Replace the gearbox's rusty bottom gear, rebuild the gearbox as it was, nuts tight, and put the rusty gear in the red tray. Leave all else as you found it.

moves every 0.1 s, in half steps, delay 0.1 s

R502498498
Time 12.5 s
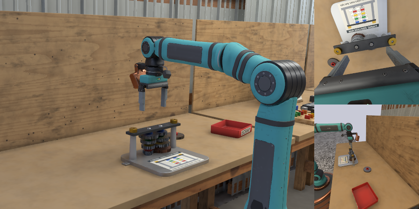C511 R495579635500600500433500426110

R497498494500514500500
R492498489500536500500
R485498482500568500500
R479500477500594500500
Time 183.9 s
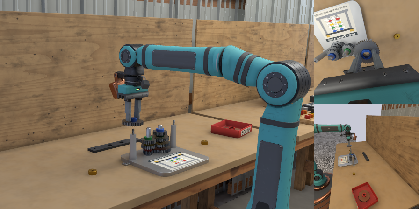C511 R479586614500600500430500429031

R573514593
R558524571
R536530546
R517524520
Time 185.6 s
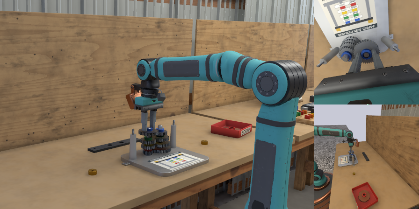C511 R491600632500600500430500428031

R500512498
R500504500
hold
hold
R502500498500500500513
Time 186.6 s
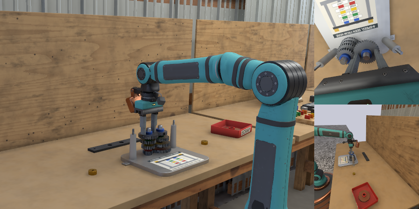C511 R491603631500600500430500428044

R502472500
R502460498
R495452505500492500500
R484450516500478500500
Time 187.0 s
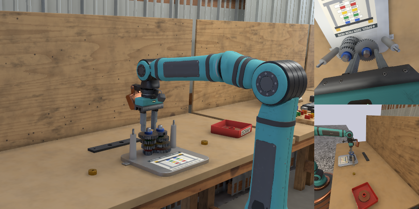C511 R491599632500600500430500428044

R470460532500464500500
R461472542500458500500
R456482546500456500500
R454490549500456500500
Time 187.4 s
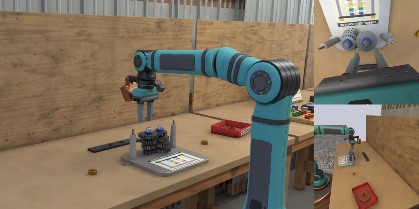C511 R488592635500600500441500419044

R454494551500456500518
R452498551500458500500
R452500551500458500500
R452498551500458500500
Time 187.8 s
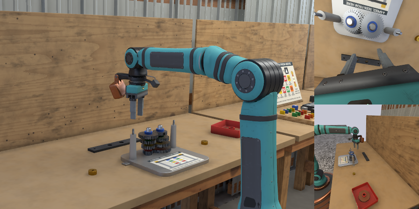C511 R479590644500600500466500406061

R452498551500458502500
R452500551500458502500
R454506549500458500500
R456514546502458500500
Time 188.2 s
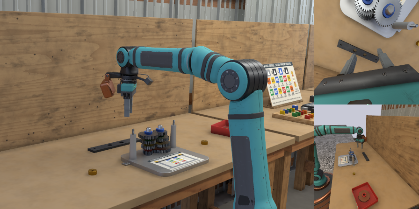C511 R470590654500600500492500400062

R459526544502456500500
R463538539500456502500
R470550532500458500500
R475558526500458500500
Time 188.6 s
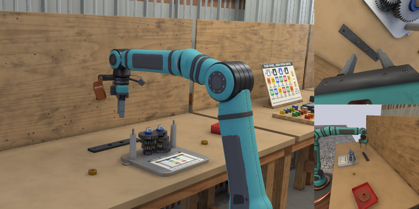C511 R461595663500600500523500403062

R482562517500458500500
R488566514500458502500
R491568509500458500500
R495566505500458500500
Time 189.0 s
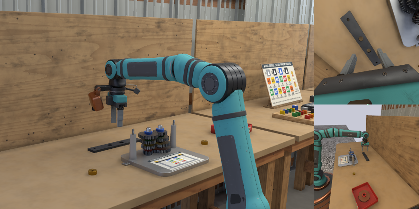C511 R457605667500600500545500411062

R496562503500460500500
R500550500500468502500
R500532500500480502500
R502514498500490500500
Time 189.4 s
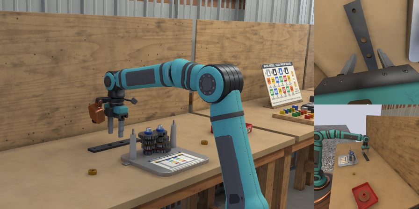C511 R456617668500600500567500426062

hold
R502498498
hold
hold
R500518500
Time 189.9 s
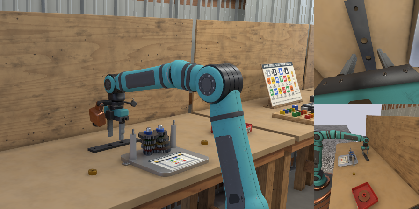C511 R456620668500600500572500430062

R500536500
R500542500
R502528500
R502516498
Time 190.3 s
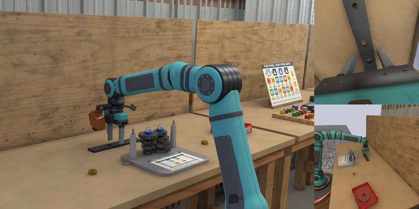C511 R456624669500600499572500430062

R502510498
hold
hold
hold
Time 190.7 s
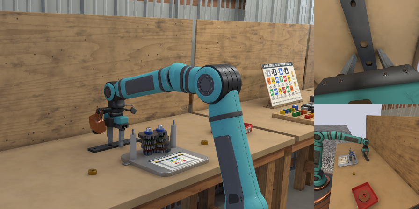C511 R456628669500600499572500430062

R502498500502500500460
R502498500502500500460
R500498498500500500460
R500498498500500500490
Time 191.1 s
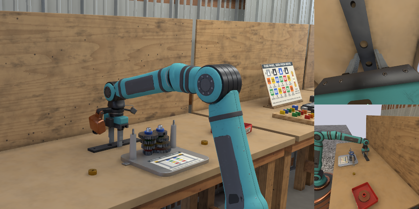C511 R456628669500600500572500430044

R500490498500500502490
R502474498500500502490
R504444497
R505412495
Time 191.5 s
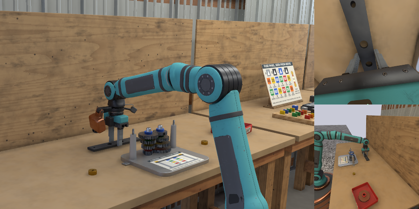C511 R456626669500600500572500430044

R509388493
R513380490
R520382483
R531386476
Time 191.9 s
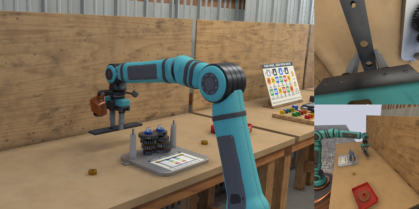C511 R458607667499600500572500430044

R546400464
R562420451
R577446439
R588470432
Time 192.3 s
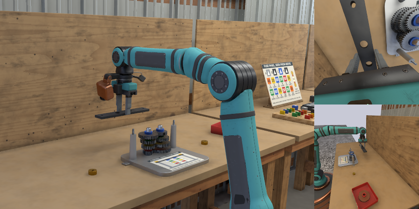C511 R466590661499600500572501430044

R591488427
R593496427
R593500425
R593506427
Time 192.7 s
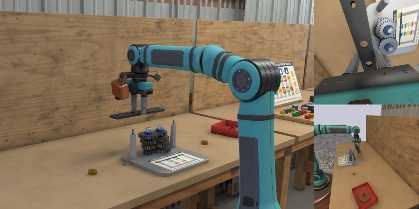C511 R483588648499600500572501430044

R582514437
R560520454
R534520471
hold
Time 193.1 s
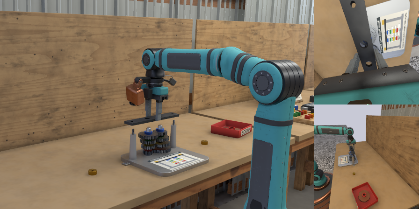C511 R496591638499600500572501430044

hold
hold
R502504500
R502512500
R502516500
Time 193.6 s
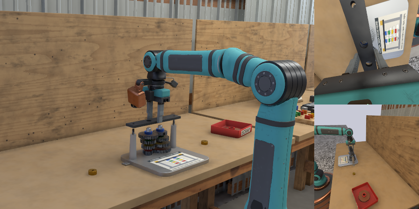C511 R497592637500600500572500430044

R502516500
R502516498
R502516498
R500514498
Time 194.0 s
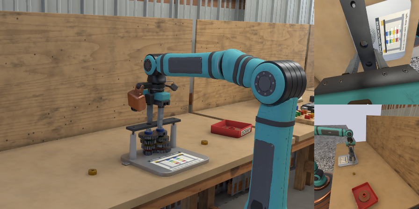C511 R497596637500600500572500430044

R502514500
R502514500
R502510498
R500504498
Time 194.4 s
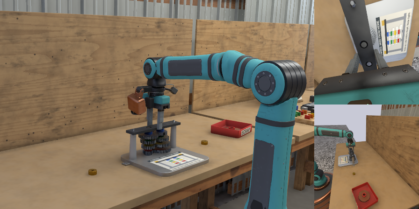C511 R497599637500600500572500430044

hold
hold
R502502498500500500514
hold
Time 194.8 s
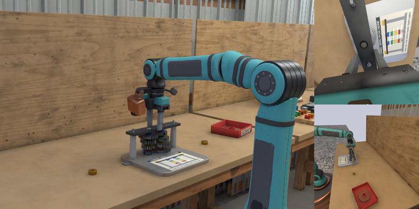C511 R497600637500600500572500430044

R502500498
hold
R502488500
R502474500
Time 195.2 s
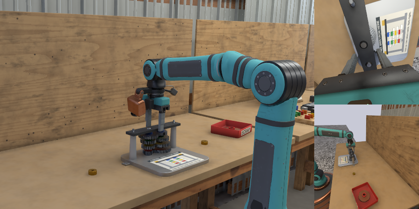C511 R497600637500600500572500430058

R488458485500496500500
R462448461500488500500
R435454436500482500500
R419470420500478500500
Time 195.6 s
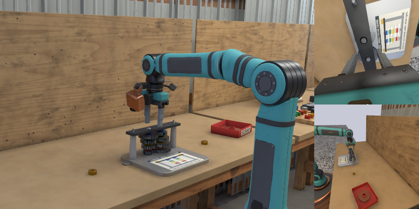C511 R495594635500600500573500432058

R414488413500478500500
R411496411500478500500
R411498411500480502484
R411500411498480502500
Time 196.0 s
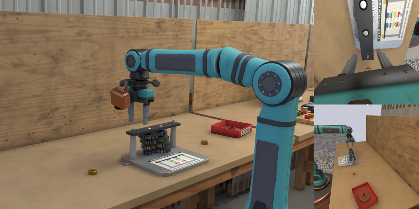C511 R480591620501600501582500443058

R411500411498478502500
R411500411498478500500
R411506411500478500500
R414516413500478500500
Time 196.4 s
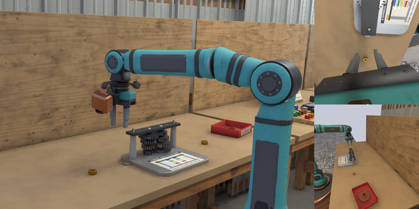C511 R464591604500600500589500454042

R421540422498478502500
R435568436498478502500
R453596452498480502500
R469612468498480500500
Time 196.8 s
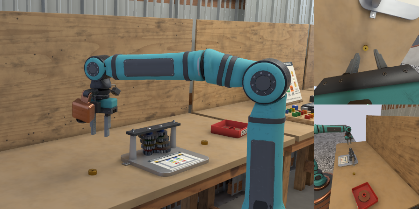C511 R449597590500600501594500466042

R483610482498480500500
R495590491500484500500
R499558496500490502500
R502528498
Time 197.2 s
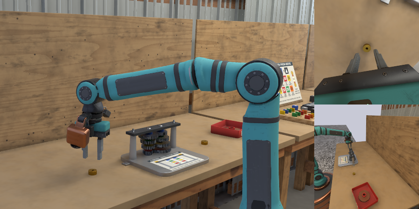C511 R445616585501600500598499478042

hold
hold
hold
R502518500
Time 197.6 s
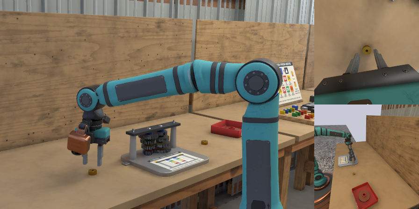C511 R445620585500600500598500480042

R502534500
R502540500
R502530500500498500500
R502520498
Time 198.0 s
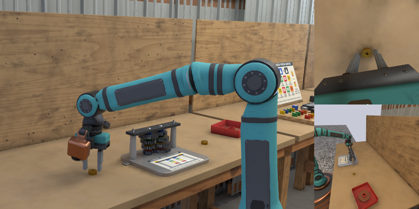C511 R445625585500600500598500480042

R502512498
hold
hold
R502498500500500500460
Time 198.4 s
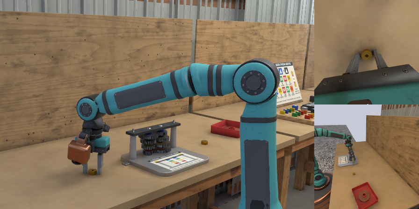C511 R445628585500600500598500481042

R502498500500500500460
R502498500500500500464
hold
R500496500
R502486500
R502472500
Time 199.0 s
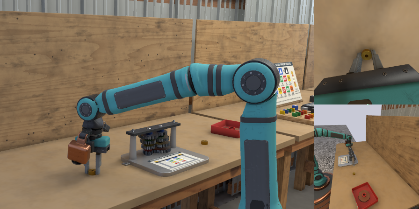C511 R445628585500600500598500481028

R504446499500490500500
R504422501500478500500
R507396505500466500500
R512380511500460500500
